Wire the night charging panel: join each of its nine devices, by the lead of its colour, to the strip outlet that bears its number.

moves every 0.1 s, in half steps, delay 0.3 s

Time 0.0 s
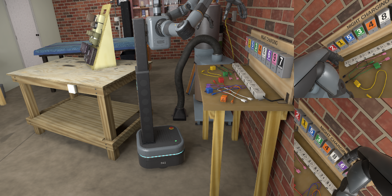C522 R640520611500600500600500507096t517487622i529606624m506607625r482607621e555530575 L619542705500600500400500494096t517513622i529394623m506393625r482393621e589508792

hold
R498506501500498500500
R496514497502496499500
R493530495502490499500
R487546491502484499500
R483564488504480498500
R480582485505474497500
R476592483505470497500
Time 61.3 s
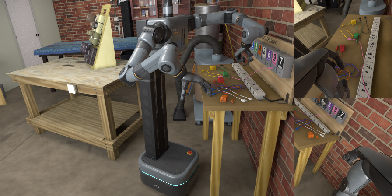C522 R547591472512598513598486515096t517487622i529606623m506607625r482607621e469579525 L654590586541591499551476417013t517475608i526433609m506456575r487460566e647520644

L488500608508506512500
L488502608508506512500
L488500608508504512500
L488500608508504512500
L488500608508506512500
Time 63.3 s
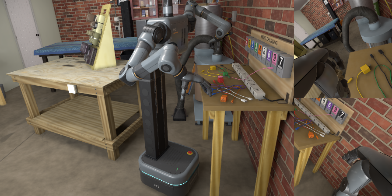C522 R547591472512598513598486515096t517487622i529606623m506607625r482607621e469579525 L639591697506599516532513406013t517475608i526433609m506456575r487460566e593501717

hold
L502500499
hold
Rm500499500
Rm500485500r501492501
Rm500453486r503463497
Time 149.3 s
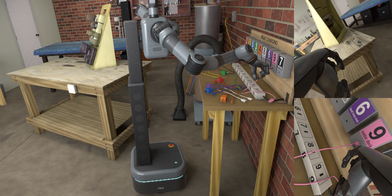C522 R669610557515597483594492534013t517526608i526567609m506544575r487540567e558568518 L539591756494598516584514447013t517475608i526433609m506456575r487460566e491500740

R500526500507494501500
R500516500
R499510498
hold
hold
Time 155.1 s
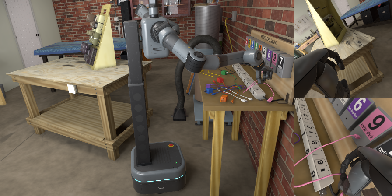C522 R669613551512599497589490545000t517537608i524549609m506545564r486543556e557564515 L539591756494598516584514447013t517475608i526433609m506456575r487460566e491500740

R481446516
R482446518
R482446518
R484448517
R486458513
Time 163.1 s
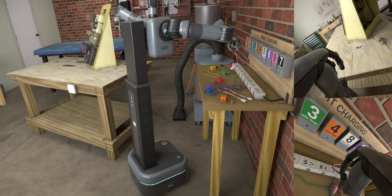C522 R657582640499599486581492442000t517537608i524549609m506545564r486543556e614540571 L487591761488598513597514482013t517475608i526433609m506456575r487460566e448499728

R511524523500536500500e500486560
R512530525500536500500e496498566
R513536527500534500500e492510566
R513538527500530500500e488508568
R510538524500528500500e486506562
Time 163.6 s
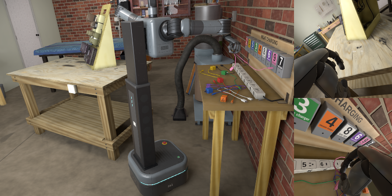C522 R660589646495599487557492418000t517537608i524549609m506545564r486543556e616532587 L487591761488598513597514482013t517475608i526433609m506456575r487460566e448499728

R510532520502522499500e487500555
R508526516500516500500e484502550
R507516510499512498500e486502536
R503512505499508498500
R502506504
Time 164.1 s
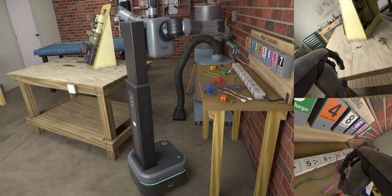C522 R663598653490599488534492406000t517537608i524549609m506545564r486543556e612534605 L487591761488598513597514482013t517475608i526433609m506456575r487460566e448500728

hold
hold
hold
hold
R500502500
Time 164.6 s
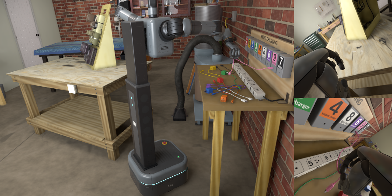C522 R663601655491599488529492405000t517537608i524549609m506545564r486543556e610535611 L487591761488598513597514482013t517475608i526433609m506456575r487460566e448500728

R499506498
R499512498
R498518496
R497526495
R497530490
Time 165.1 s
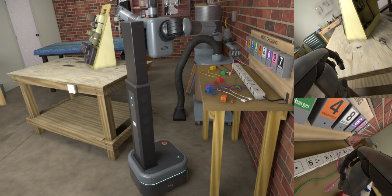C522 R663602654491599488529492405000t517537608i524549609m506545564r486543556e610536611 L487591761488598513597514482013t517475608i526433609m506456575r487460566e448500728

R495534485
R492536479
R491536473
R490534469
R488532466
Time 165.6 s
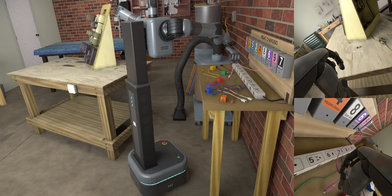C522 R662609652491599488530491405000t517537608i524549609m506545564r486543556e610539609 L487591761488598513597514482013t517475608i526433609m506456575r487460566e448500728

R485532465501500502500
R486530462
R485530460e507500459
R485528460
R484526459
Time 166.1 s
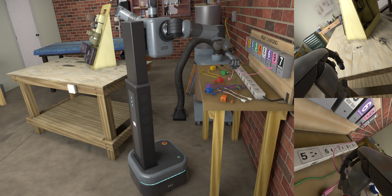C522 R659619642490599489530492405000t517537608i524549609m506545564r486543556e613543598 L487591761488598513597514482013t517475608i526433609m506456575r487460566e448500728

R484524459
R484524459
R485522460
R487520464
R488514470
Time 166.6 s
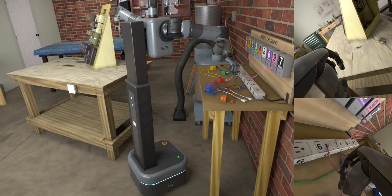C522 R655626632490599489530492405000t517537608i524549609m506545564r486543556e614543589 L487591761488598513597514482013t517475608i526433609m506456575r487460566e448500728

R490512476
R495508485
R497504490
R498502496
hold
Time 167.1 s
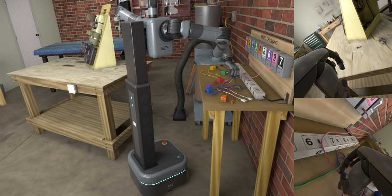C522 R652630624490599489530492405000t517537608i524549609m506545564r486543556e614544581 L487591761488598513597514482013t517475608i526433609m506456575r487460566e448500728

hold
hold
hold
hold
hold
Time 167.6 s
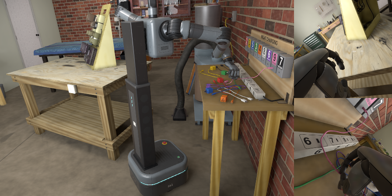C522 R652631623490599489529492405000t517537608i524549609m506545564r486543556e614544580 L487591761488598513597514482013t517475608i526433609m506456575r487460566e448500728

hold
hold
hold
R503496501500498500500
R504488505500494500500
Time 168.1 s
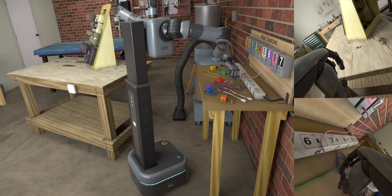C522 R652631623490599489529492405000t517537608i524549609m506545564r486543556e614544580 L487591761488598513597514482013t517475608i526433609m506456575r487460566e448500728

R509478509500492500500
R511468513502488499500
R514460515502484499500
R515458517500482500500e504470500
R518460523500480500500
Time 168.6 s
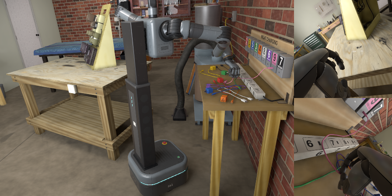C522 R654626625491599489535492407000t517537608i524549609m506545564r486543556e614542580 L487591761488598513597514482013t517475608i526433609m506456575r487460566e448500728

R519466526500478500500
R522476532500474500500
R523486538500468500500
R524496541499466498500
R524502541501464497500
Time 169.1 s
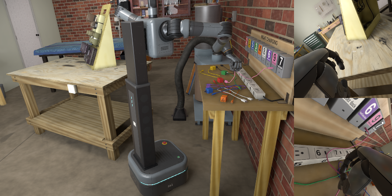C522 R658617630493599487551493414000t517537608i524549609m506545564r486543556e615537581 L487591761488598513597514482013t517475608i526433609m506456575r487460566e448500728

R524504540502464499500
R522506536502468499500
R516514523502476499500e500500509
R508520512502484499500e500502509
R503526501500492500500
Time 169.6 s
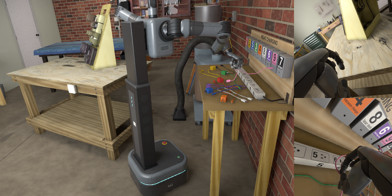C522 R665617641498599486576492435000t517537608i524549609m506545564r486543556e615536585 L487591761488598513597514482013t517475608i526433609m506456575r487460566e448500728

R498530492
R497530490
R497524490
R498516492
R500510496
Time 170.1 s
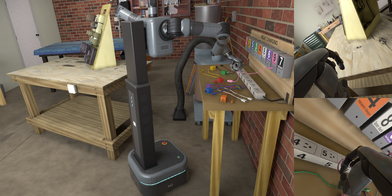C522 R666624643499599486582493443000t517537608i524549609m506545564r486543556e615539587 L487591761488598513597514482013t517475608i526433609m506456575r487460566e448499729

hold
hold
hold
R497502499
R494504501
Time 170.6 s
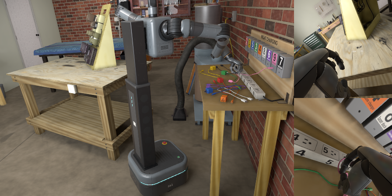C522 R666627642500599486582493443000t517537608i524549609m506545564r486543556e615540586 L487591761488598513597514482013t517475608i526433609m506456575r487460566e448499729

R492508502
R488512503
R487516504
R487516506
R487514504
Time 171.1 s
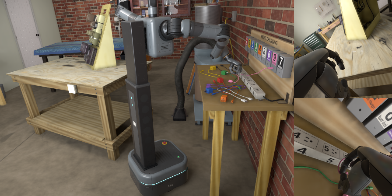C522 R665628642500599487582493443000t517537608i524549609m506545564r486543556e615541587 L487591761488598513597514482013t517475608i526433609m506456575r487460566e448499729

R487514504
R490510503
R496506502
R498502501
hold
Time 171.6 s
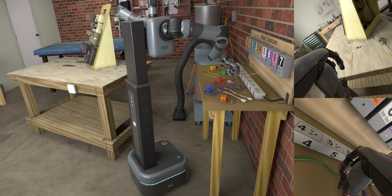C522 R661632643500599486582493443000t517537608i524549609m506545564r486543556e614543588 L487591761488598513597514482013t517475608i526433609m506456575r487460566e448499729

hold
hold
hold
Rt501505497i500497496m500499502r500499502
Rt500495500i501509499m500500506r500497506
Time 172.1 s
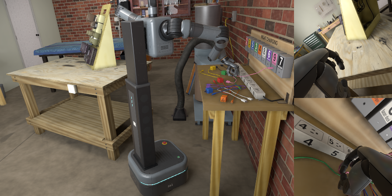C522 R661632643500599486582493443000t517537608i524549609m506545564r486543556e614544588 L487591761488598513597514482013t517475608i526433609m506456575r487460566e448499729

Rt500489500i502517499m500499510r500498506
Rt500486502i502518501r500498507
Rt500491501i501511501m500500505r500500506
Rt500496500m500500502
Rr500500502
Rt500500499m500500501
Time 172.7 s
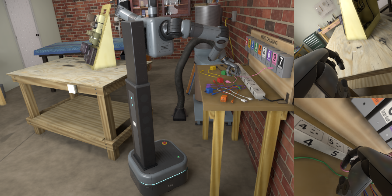C522 R661632643500599486582493443014t517525608i526567609m506544574r487540565e614544588 L487591761488598513597514482013t517475608i526433609m506456575r487460566e448499729

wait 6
R500496500
R500488500
R500476500e505480497
R500468500
R497462499502498499500
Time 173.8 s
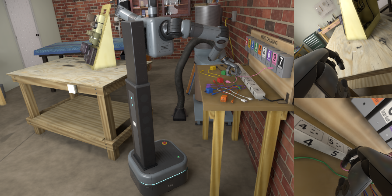C522 R661632643500599486582493443015t517525607i526568609m506544575r487540567e614543588 L487591761488598513597514482013t517475608i526433609m506456575r487460566e448499729

R496460497503496501500
R495466494507492501500
R489476487512488501500
R484486481516480501500
R482494476521474503500
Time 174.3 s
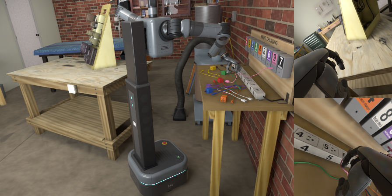C522 R660623643500599488583493445015t517525607i526568609m506544575r487540567e615536582 L487591761488598513597514482013t517475608i526433609m506456575r487460566e448499728

R478500473526472503500
R478500473526472503500
R477500476526472503500
R479500475525470501500e470480424
R479502475525470501500
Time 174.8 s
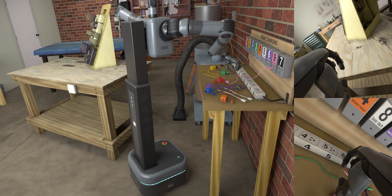C522 R657620639500600505592502461015t517525607i526568609m506544575r487540567e613533566 L487591761488598513597514482013t517475608i526433609m506456575r487460566e448499728

R479502475526472503500
R479500475526472503500
R479500475526472503500
R482502476523474502500
R483502479521476501500
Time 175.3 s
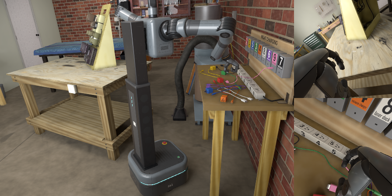C522 R651620633494596527599510489015t517525607i526568609m506544575r487540567e605529546 L487591761488598513597514482013t517475608i526433609m506456575r487460566e448500728

R489502486514482502500
R493500490510490502500
hold
hold
hold
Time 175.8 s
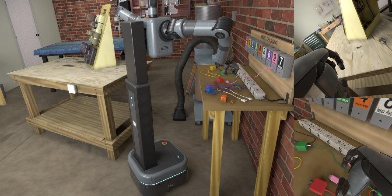C522 R646620628484589542599511513015t517525607i526568609m506544575r487540567e597528534 L487591761488598513597514482013t517475608i526433609m506456575r487460566e448500728

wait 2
R497498499500502500500
R496496500500506500500
R490494498500514500500
R483496497500522500500
R481502498498528501500
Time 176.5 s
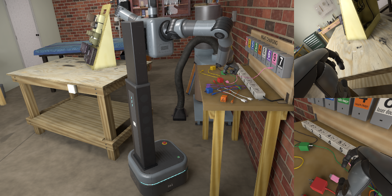C522 R645619627484588544598511514015t517525607i526568609m506544575r487540567e596528533 L487591761488598513597514482013t517475608i526433609m506456575r487460566e448500728

R481510498498532501500
R487518500498532501500e509520509
R491526500498530501500e515524517
R496530502500522500500
R501530502499514498500
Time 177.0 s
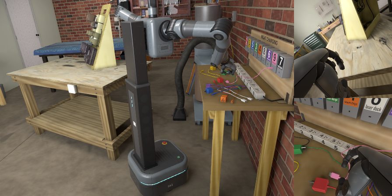C522 R642620627493588546599511493015t517525607i526568609m506544575r487540567e595530532 L487591761488598513597514482013t517475608i526433609m506456575r487460566e448500728

R504522500497508499500
R504514500500504500500
hold
hold
R500500500
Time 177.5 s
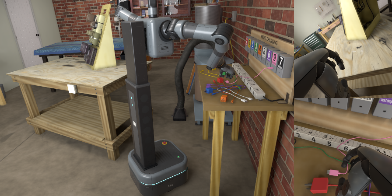C522 R641627627502589546596511475015t517525607i526568609m506544575r487540567e598536536 L487591761488598513597514482013t517475608i526433609m506456575r487460566e448500728

hold
R501502502
R504506503
R507514501
R512524503
R517534503
R515534504
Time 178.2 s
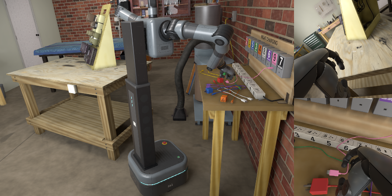C522 R642628627502589546596511474015t517525607i526568609m506544575r487540567e598537537 L487591761488598513597514482013t517475608i526433609m506456575r487460566e448500728

R512532503
R505526502
R501520502e504508509
R500514500
R500508500
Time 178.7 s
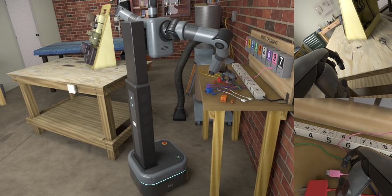C522 R646636628502589546596511474015t517525607i526568609m506544575r487540567e599543540 L487591761488598513597514482013t517475608i526433609m506456575r487460566e448500728

hold
R500500500
hold
Rt500500501
Rt500502501i500497500
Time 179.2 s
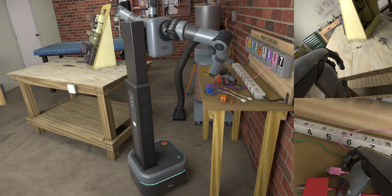C522 R646640628502589546596511474015t517525607i526568609m506544575r487540567e600545541 L487591761488598513597514482013t517475608i526433609m506456575r487460566e448499728

R500504500t500505500i499495500
R500506500
Ri500495500
Rt500502500i500495500
Rt500502500i500495500
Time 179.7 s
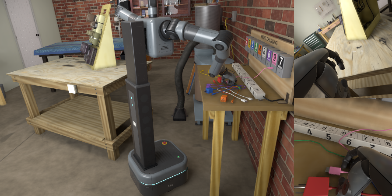C522 R646640628502589546596511474010t517527608i526564609m506544575r487540567e600545541 L487591761488598513597514482013t517475608i526433609m506456575r487460566e448499728

Rt500502500i500495500
Rt500503500i500495500
Rt500503500i500495500
Rt500502499i500497498m500500499r500500499
Rt500506498i499494497m500500497r500500497
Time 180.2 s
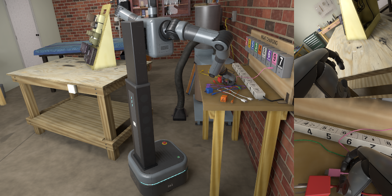C522 R646640628502589546596511474003t518531608i525557609m506544575r487540567e600545541 L487591761488598513597514482013t517475608i526433609m506456575r487460566e448499728

Rt500508497i499493496
Rt501508497m500500497r500500497
Rt500504499i500497499m500500497r500500497
R500498500m500500497r500500497
R500494500m500500497r500500497
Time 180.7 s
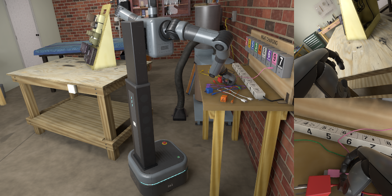C522 R646640628502589546596511474000t518535606i524551607m506544572r487540564e600545541 L487591761488598513597514482013t517475608i526433609m506456575r487460566e448499728

R500486500i500497499m500500497r500500497
R500476500m500500497r500501498
R502462499
R502450499
R500442500
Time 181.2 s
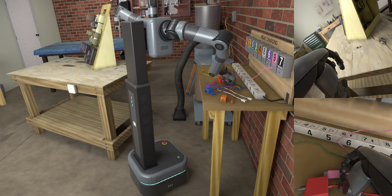C522 R646638628502589546596511474000t517535607i524551608m506544567r487540559e600543540 L487591761488598513597514482013t517475608i526433609m506456575r487460566e448499728

R500436500e495456485
R500434500e493456486
R500438500e490458485
R500452500e496468491
R499468498
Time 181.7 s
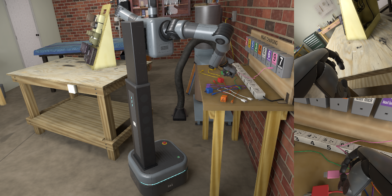C522 R646624628502589546596511474000t517536607i524551608m506544566r487541559e599536537 L487591761488598513597514482013t517475608i526433609m506456575r487460566e448500728

R500482500
hold
hold
hold
hold
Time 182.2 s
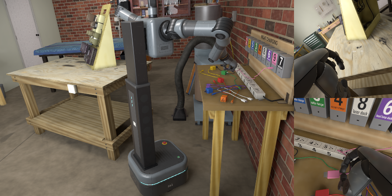C522 R646614628502589546596511474000t517536607i524551608m506544566r487541559e597528535 L487591761488598513597514482013t517475608i526433609m506456575r487460566e448500728

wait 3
R499500503
R498500505500498500500
R495502509498494501500
R492502515496488500500e506510504
R490502525493482499500e506514508
R484502532490478498500e511518513
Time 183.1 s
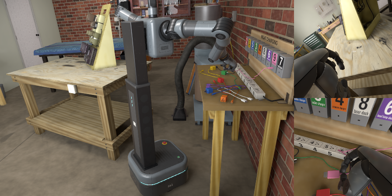C522 R645614629501589546596511476000t517536607i524551608m506544566r487541559e597529535 L487591761488598513597514482013t517475608i526433609m506456575r487460566e448500728

R482502540488474497500e512524516
R480500545484468494500e514530520
R475498550480464494500e514538524
R474494552475464490500e514548529
R475486554472462484500e514552533
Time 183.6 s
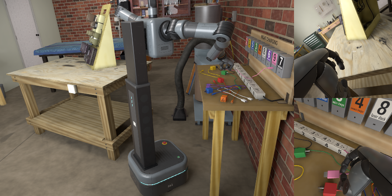C522 R641615638494593535600508498000t517536607i524551608m506544566r487541559e600534539 L487591761488598513597514482013t517475608i526433609m506456575r487460566e448500728

R478482551468462480500e510566539
R481474543464464475500e502578541
R488466530461466470500m500500501r500500501e490592543
R498462514458472465500e474604542
R507462492459480462500e456610537
